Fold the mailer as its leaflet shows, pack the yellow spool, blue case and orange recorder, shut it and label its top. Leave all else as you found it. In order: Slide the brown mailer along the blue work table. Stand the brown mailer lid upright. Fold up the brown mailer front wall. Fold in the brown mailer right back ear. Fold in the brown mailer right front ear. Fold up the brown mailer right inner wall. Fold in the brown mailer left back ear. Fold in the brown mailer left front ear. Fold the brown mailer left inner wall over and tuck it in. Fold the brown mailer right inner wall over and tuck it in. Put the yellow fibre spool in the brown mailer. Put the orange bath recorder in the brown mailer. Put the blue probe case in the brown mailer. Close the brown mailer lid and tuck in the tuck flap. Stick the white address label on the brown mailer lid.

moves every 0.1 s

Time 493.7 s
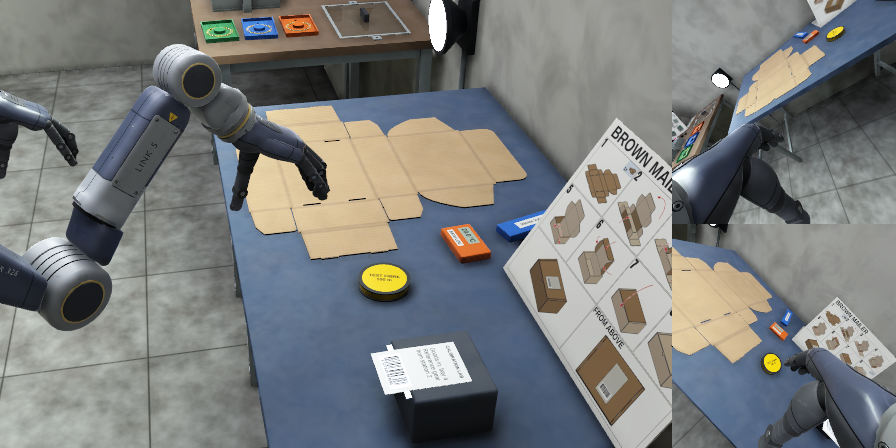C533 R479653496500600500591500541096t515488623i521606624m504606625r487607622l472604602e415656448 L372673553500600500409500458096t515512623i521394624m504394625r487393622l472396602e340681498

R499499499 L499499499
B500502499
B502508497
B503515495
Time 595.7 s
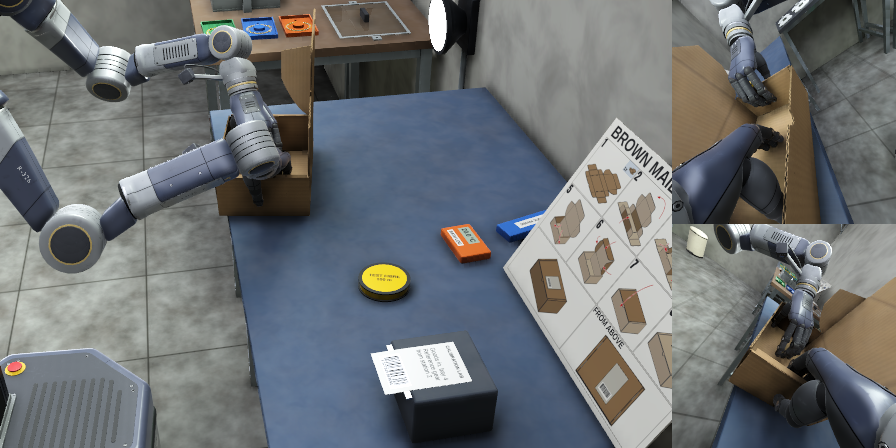C533 R466694561500598519504481598009t516538622i521561625m504563624r487565620l473565609e401676501 L457700602502600498458503591096t515510622i521394624m504394625r488393622l472395602e380675652

hold
hold
hold
Lm500503501
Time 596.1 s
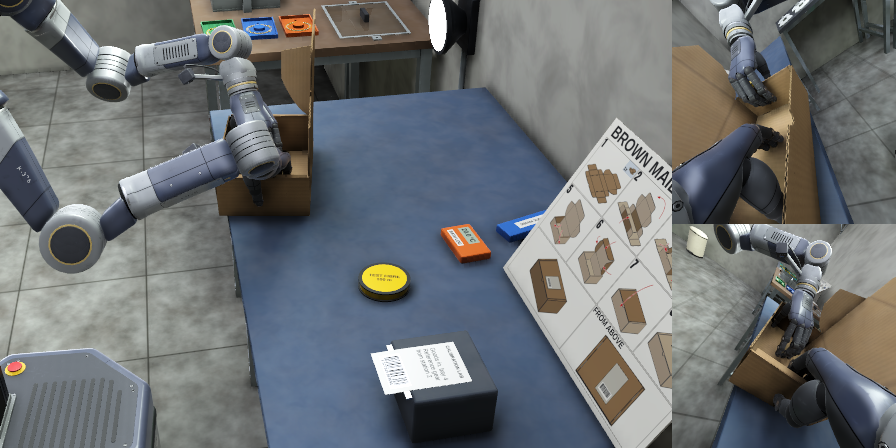C533 R466694561500598519504481598008t516538622i521561624m504562623r487565620l473565609e401676501 L457700602502600498458503591096t515510622i521394624m504394625r488393622l472395602e380675652

Rt500518493m500493498r500499500l500497500
R500499501502500499500
R500499500504500499500
Rt500519493i499488495r500499500l500497499 Lm500503500
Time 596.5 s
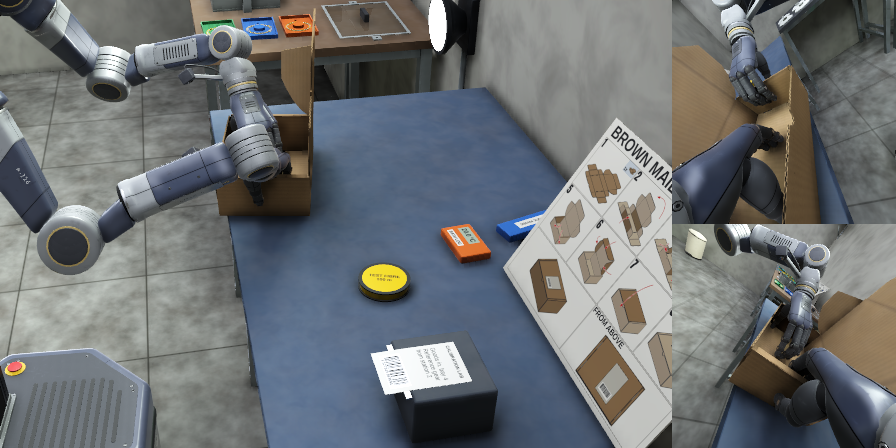C533 R466694561501598522504478597004t516539622i521558624m504560623r487564620l472563609e401676501 L457700602502600498458503591096t515510622i521394624m504394625r488393622l472395602e380675652

Rl500496499
Rm500495498l501496499
Rr500499500
hold
Lm500502501
hold
Lm500502502
hold
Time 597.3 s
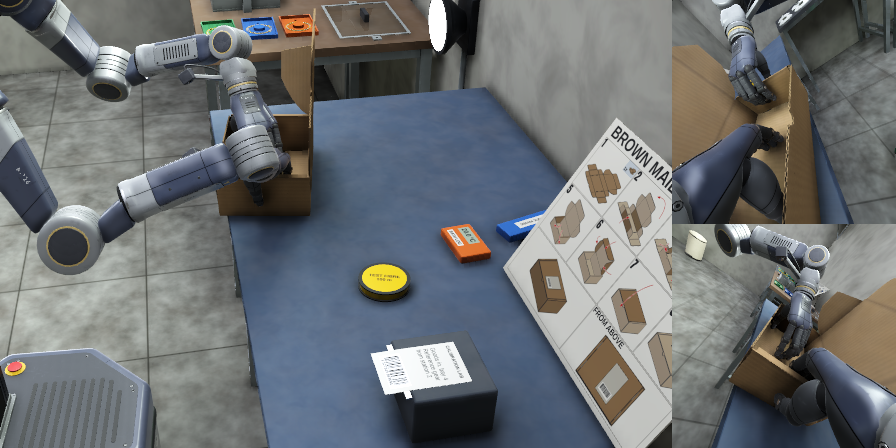C533 R466694561501598522503478597004t515539622i520558624m504560623r487563620l472563609e400676501 L457700602502600498458502591096t515510622i521394624m504394625r488393622l472395602e380675652

hold
R500501502497501500500
R500503503492501500500
R500506504488500500500e509493499 Lt501498501
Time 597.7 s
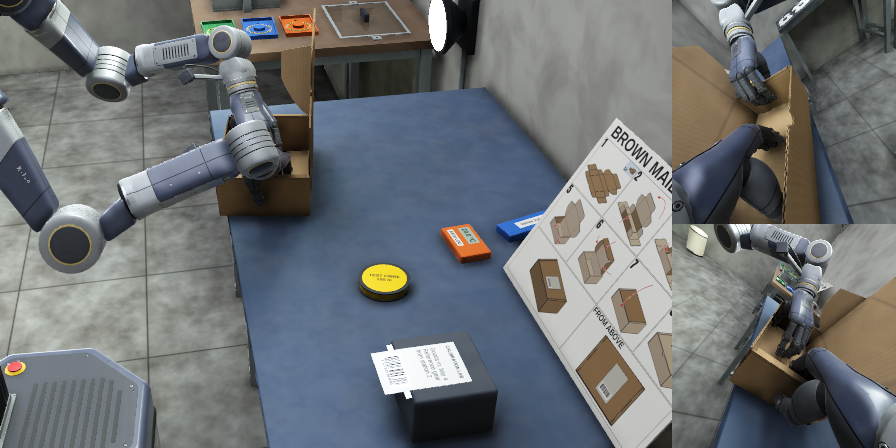C533 R466694561501599517504483598004t515539622i520558624m504560623r487563620l472563609e402675501 L457700602502600498458503591096t515510622i521394624m504394626r488393622l472395602e380675652

R500508504487500501500e510492499
R500511504487500501500
R500513504486500501500 Lm500502500
R500513503489501501500t503522490i500490497m500497499r500499500l500500501
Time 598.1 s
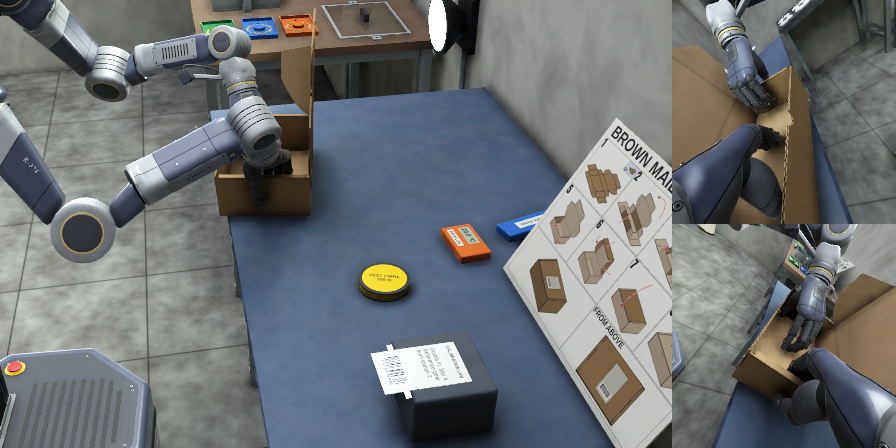C533 R466696561501600498504502600004t515539622i520557623m504559623r487563620l473560609e407671502 L457700602502600498458503591096t515510623i521394624m504394626r488393622l472395602e380675652

hold
hold
Rr500499500l500498499
hold
Lm501502501
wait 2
Lm501501501
Rt502518492i500492497m500498499r500499500
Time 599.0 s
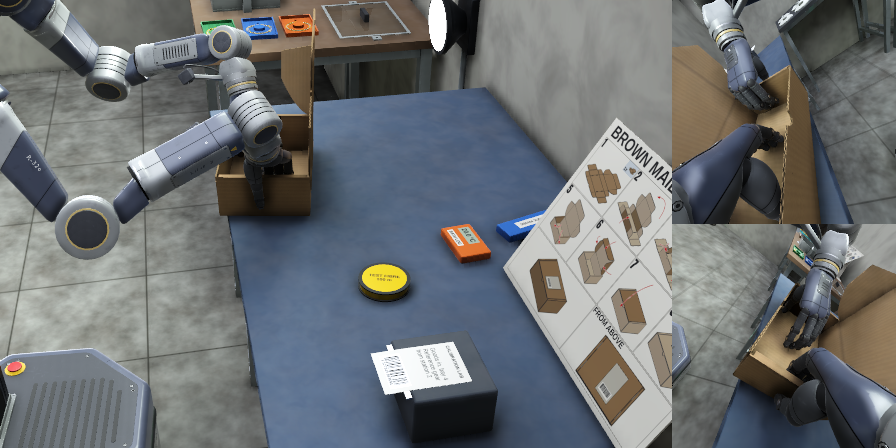C533 R466696561500600494505506600004t515539622i520558624m504559623r487561620l473560609e407671502 L457700602502600498458502591096t515510623i521394624m504394625r488393622l472395602e380675652

R499506502t501507498i500497499m500499500l500499500
R499504502t500499500i500501500m500501500r500501500l500501500
R499502501t500498500i500502500m500502500r500503500l500502500
R499499501t500498499i500504500m500504500r500504500l500504500
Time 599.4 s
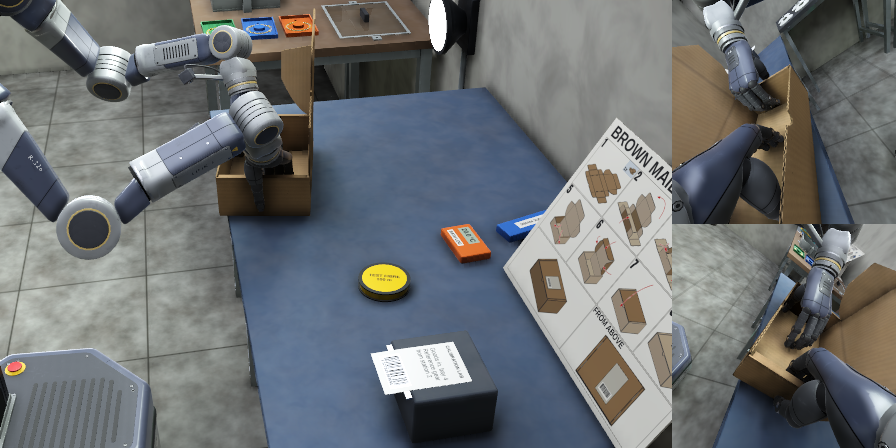C533 R466697562500600494505506600009t515536623i520559624m504561623r487563620l473561609e407671502 L457700602502600498458503591096t516510623i521394624m505394625r488393622l472395602e380675652

R499496501t500498499i500504500m500505500r500505500l500505500
R499492500t500486501i500513501m500512501r500511501l499513500
R499475498t501473501i500521501m500519502r500515501l498521501
R499456495t501469501i500526501m500524502r500521502l499522500
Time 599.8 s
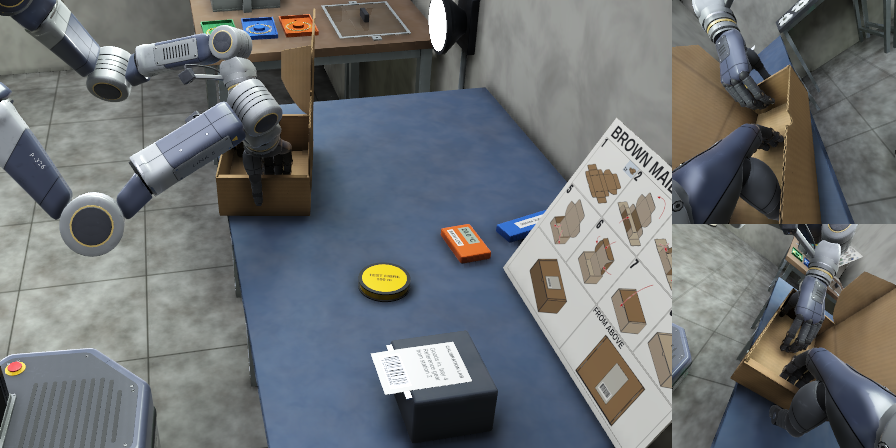C533 R466689561500600494505506600046t515516624i521577625m504577625r487577621l471580610e409670502 L457700602502600498458503591096t516509623i521394624m505394625r488393622l472395602e380675652

R499453493501504501500t500474501i500527501m500526501r500526501l501520497 Lm499502500
R499462493503509503500t500477499i500524499m500521500r500521500l501516494
R499475494505513504500m500516500r500513499l501512495
R498485495506516504500r500509499l500509496
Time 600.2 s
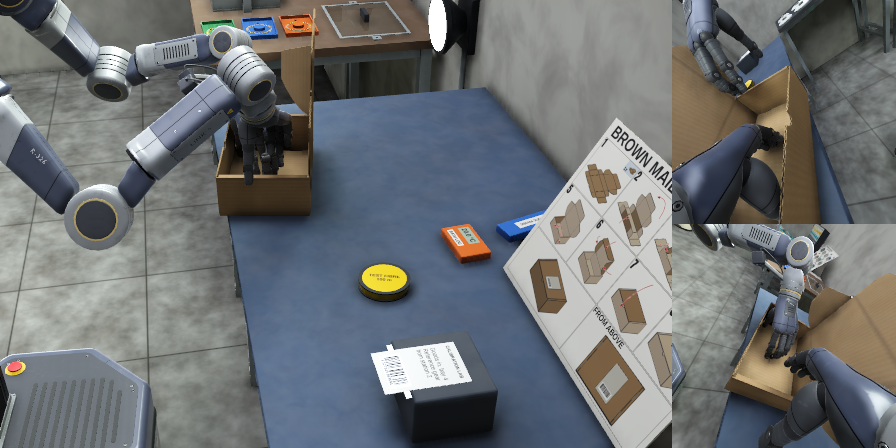C533 R466674559495600500519501598096t515489623i521605624m504604625r487602622l472601604e412666501 L457700602501600498458502591096t516510623i521394624m504394625r488393622l472395602e380675652

R498492495506517505500l500505497 Lt500498500
R498494495506518505500 Lm500501501
R498495495506518505500
R498495495506517504500r500501500e489508496
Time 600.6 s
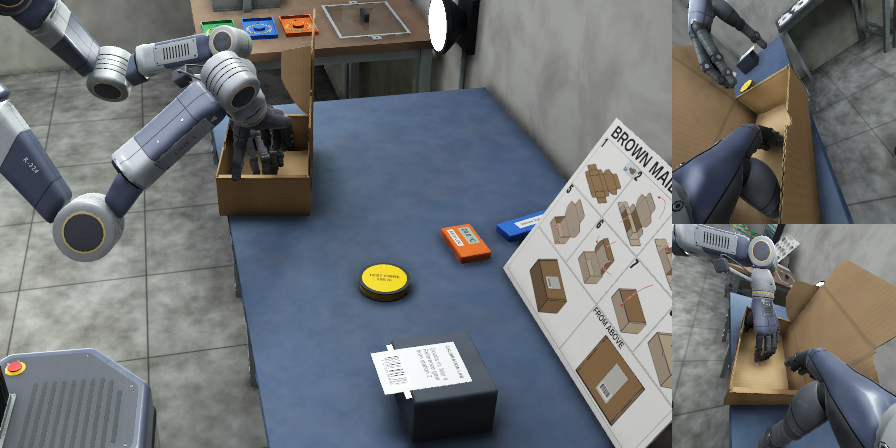C533 R465672557489599511545495589096t515488623i521605624m504606625r487606622l473601604e408670500 L457700602501600498458502591096t516509623i521394624m504393625r488393622l472395602e380675652

R498496496506517504500
R498497495506518505500 Lm500502501
R498497496506517505500
R498496496506517504500
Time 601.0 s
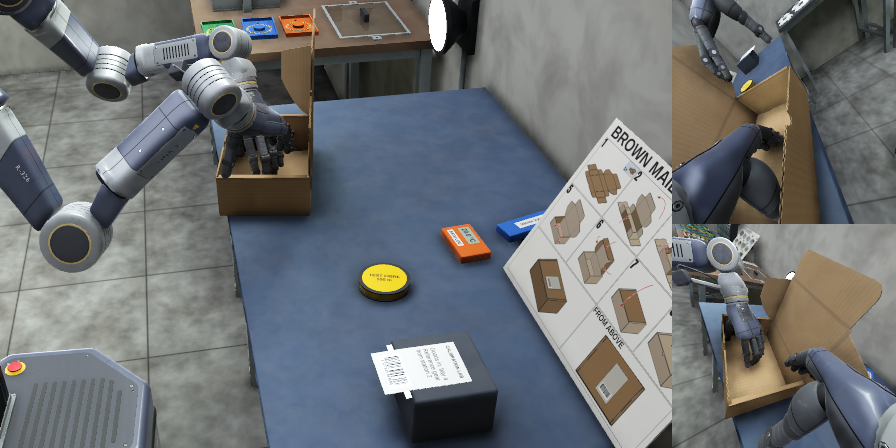C533 R464670555487597522565492576096t515488623i521605624m504606625r487607622l473601604e403674499 L457700602502600498458502591096t516510623i521394624m504393625r488393622l472395602e380675652

R497496495507517504500
R497497495507517505500
R497497495507517505500
R497497495507517505500
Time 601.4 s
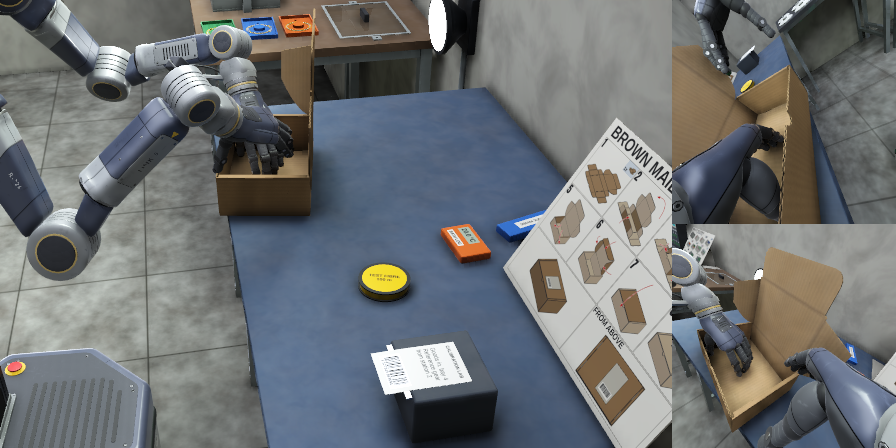C533 R463668554488592537585490552096t515488623i521605624m504606625r487607622l473601604e397678501 L457700602502600498458502591096t516510623i521394624m504393625r488393622l472395602e380675652

R498497495507517505500
R498498495508517505500
R497498494509516505500
R497498493509515505500
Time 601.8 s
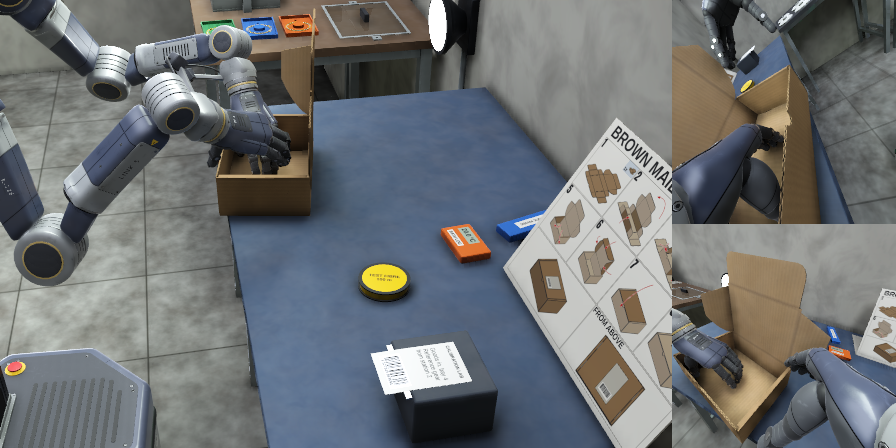C533 R462667552492586551596492528096t515488623i521605624m504606625r487607622l473601604e391682503 L457700602502600498458502591096t516510623i521394624m504393625r488393622l472395602e380675652

R497498493510515504500
R497498492511515504500
R496499491512514505500
R497500490513512505500
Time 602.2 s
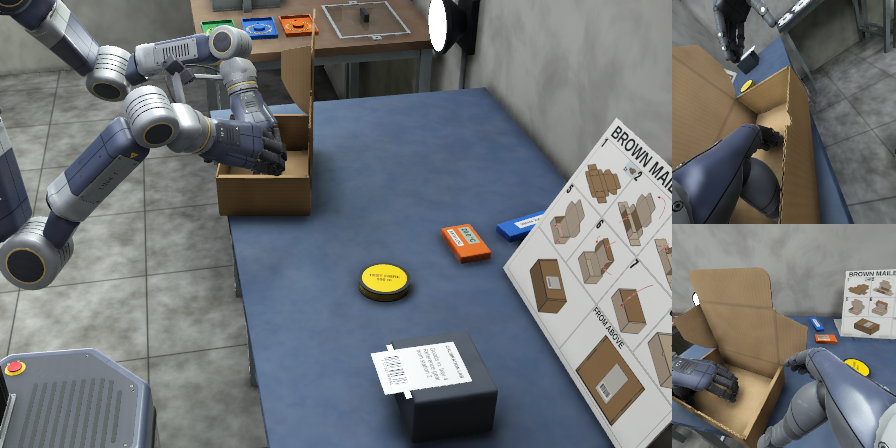C533 R461666548499576566600496506096t515488623i521605624m504606625r487607622l473601604e384686505 L457700602502600498458502591096t516510623i521394624m504393625r488393622l472395602e380675652

R497501490515510504500
R498501489517508502500l499503498 Lm499502501
R498502488518505501500
R498504487518503500500
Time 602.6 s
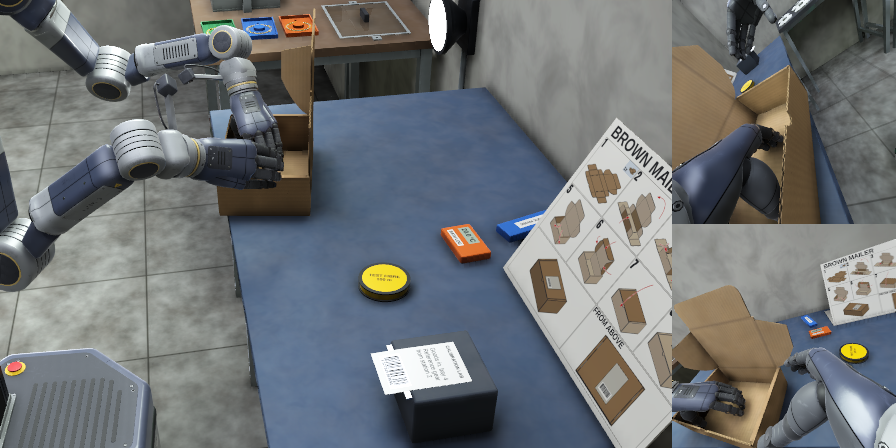C533 R461666544505556583600500495096t515488623i521605624m504606625r487607622l473601604e374689509 L457700602502600498458503591096t515510623i521394624m504394625r488393622l472395602e380675652

R500505487519501500500
R502505488519500499500
R509505488518500499500 Lm500502501
R516505489517500499500
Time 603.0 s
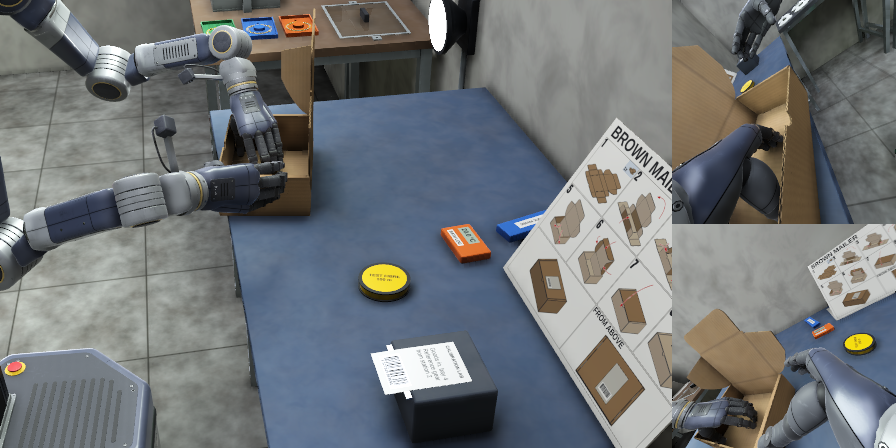C533 R463667539505531595600500494096t515488623i521605624m504606625r487607622l473601604e369690511 L457700602502600498458503591096t515510622i521394624m504394625r488393622l472395602e380675652

R529505493511500499500
R540504499505501500500
R534502514501501500500
R519501528499502500500
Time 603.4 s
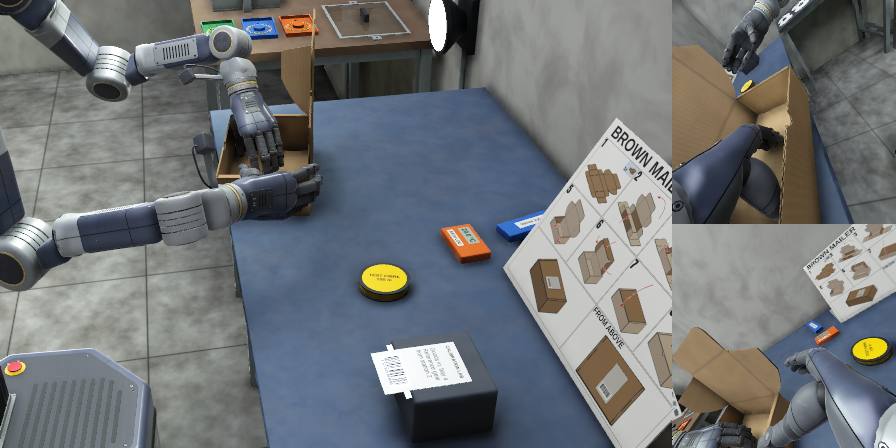C533 R478669542506524597600500494096t515488623i521605624m504606625r487607622l473601604e377688508 L457700602502600498458503591096t516510622i521394624m504394625r488393622l472395602e380675652

R501500531498503500500
R488499525498503500500
R478499515
R471500510i501500500
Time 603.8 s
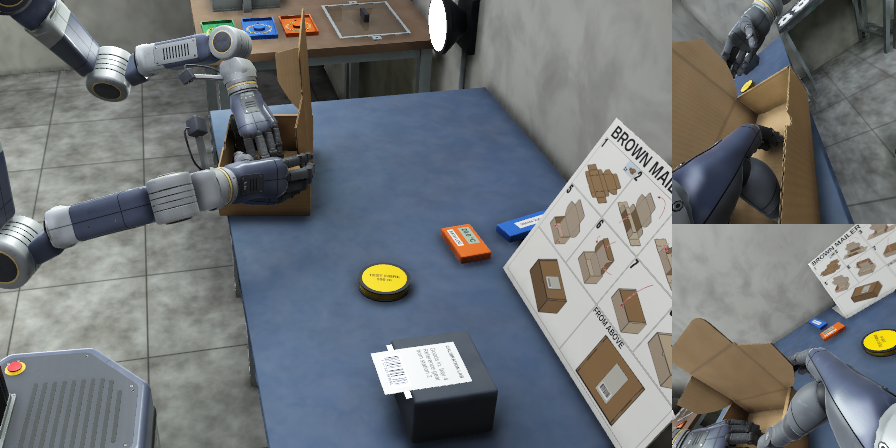C533 R472669551510526596600500490096t515488623i520607624m504606625r487607622l473601604e372690511 L457700602502600498458503591096t516510622i521394624m504394625r488393622l472395602e380675652

R470500512
R473499517i501498501
R479499524
R485500529i501496501m501498500 Lt500498500
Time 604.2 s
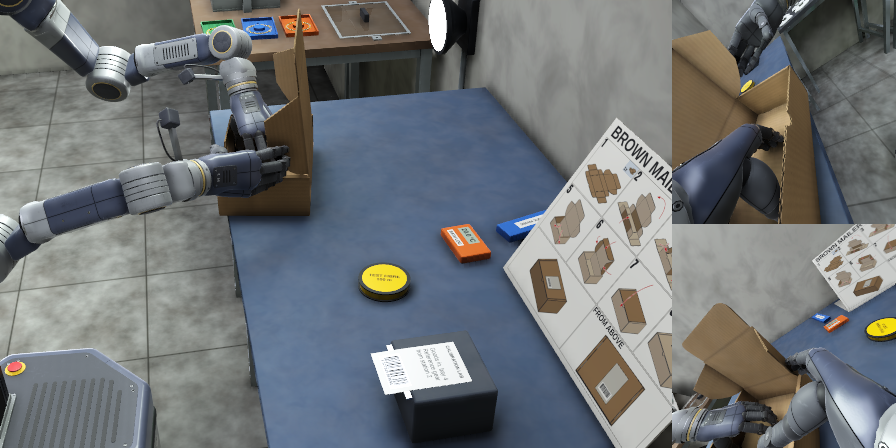C533 R462669558510526596599500490096t515488623i521609623m503608625r487607622l473601604e361691515 L457700602502600498458503591096t515510622i521394624m504394625r488393622l472395602e380675652

R492500532m501498500
R499500533i501495502
R508500532
R514500529i501495502
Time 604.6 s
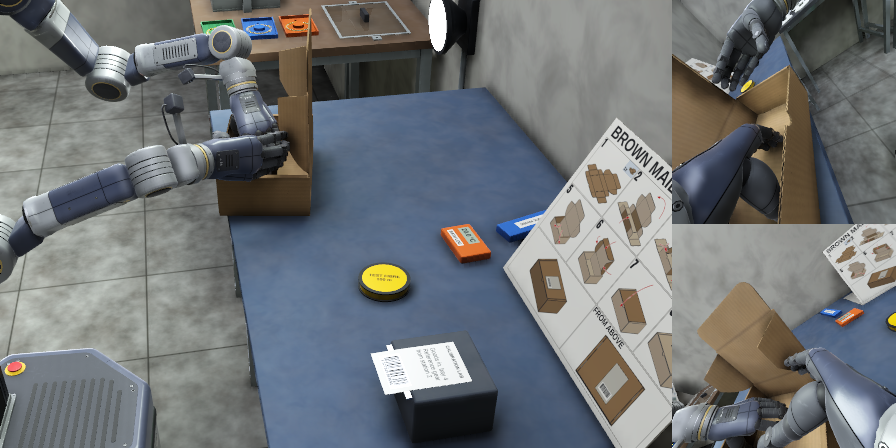C533 R462669570510526596599500490096t515488623i521606624m504606625r487607622l473601604e361691515 L457700602502600498458503591096t515510622i521394624m504394625r488393622l472395602e380675652

R511500518i500496501 Lt500498501
R504500504
R494498484i500501499
R486496467 L498502500
